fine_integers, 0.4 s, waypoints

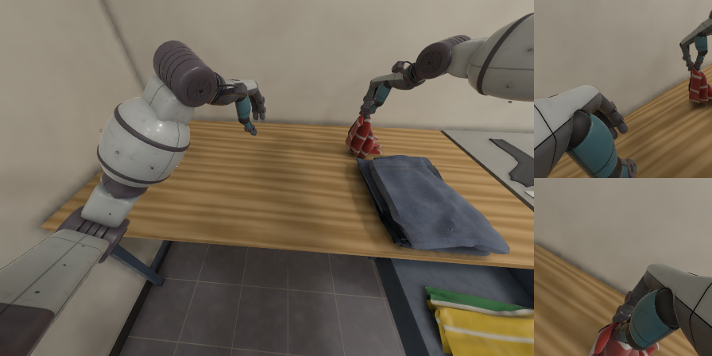R 938 -318 1022, 8 18 -98, 99 11 10, 0, tips 21 43 154, 32 62 155, 6 63 155. L 741 86 1062, 25 -26 -93, -93 20 -30, 45, tips 22 -25 153, 30 -91 155, 5 -91 155. Base. Head 5 45. Camera 235 7 1328, 70 6 -71, 9 -100 0
93849,-31756,102165,-20319,-23005,-2893,0,2079,4319,15424,3150,6151,15464,562,6336,15540,74071,8560,106199,-18844,24011,-5629,4531,2166,-2529,15292,2967,-9085,15472,549,-9114,15479,0,0,0,875,7854

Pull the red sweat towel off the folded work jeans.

93872,-31450,102650,-20316,-22998,-2936,0,2503,7763,14023,2799,4084,14530,676,5137,14920,74067,8524,106150,-18873,23997,-5650,4547,2154,-2462,15324,2996,-9127,15445,578,-9065,15467,5,7,-1,877,7854
